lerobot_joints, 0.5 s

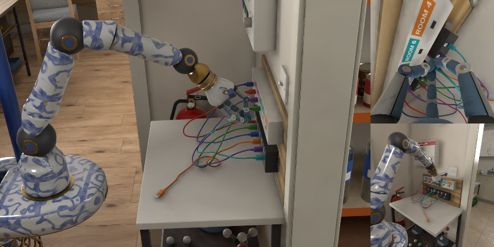R joints 5 20 18 98 148 -23 36, 676 76 1079, 68 1 -73, -73 3 -68, 4, tips 0 -3 144, 13 6 146, -12 6 146. Torso joints 514. Base. Camera 553 -1216 1763, -4 88 -48, 100 1 -6
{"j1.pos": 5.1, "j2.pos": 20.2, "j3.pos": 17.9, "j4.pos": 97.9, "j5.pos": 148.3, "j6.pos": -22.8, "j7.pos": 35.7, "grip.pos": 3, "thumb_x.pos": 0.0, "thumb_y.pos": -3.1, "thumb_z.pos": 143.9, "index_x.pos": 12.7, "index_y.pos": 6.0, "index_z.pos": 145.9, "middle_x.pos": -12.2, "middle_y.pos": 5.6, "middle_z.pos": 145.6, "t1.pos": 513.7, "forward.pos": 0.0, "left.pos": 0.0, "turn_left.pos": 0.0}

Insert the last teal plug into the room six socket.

{"j1.pos": 8.5, "j2.pos": 23.8, "j3.pos": 23.8, "j4.pos": 91.9, "j5.pos": 146.4, "j6.pos": -29.6, "j7.pos": 34.4, "grip.pos": 0, "thumb_x.pos": 0.0, "thumb_y.pos": -3.6, "thumb_z.pos": 144.3, "index_x.pos": -0.3, "index_y.pos": 4.0, "index_z.pos": 139.9, "middle_x.pos": 0.7, "middle_y.pos": 3.7, "middle_z.pos": 138.9, "t1.pos": 513.9, "forward.pos": 0.0, "left.pos": 0.0, "turn_left.pos": 0.0}
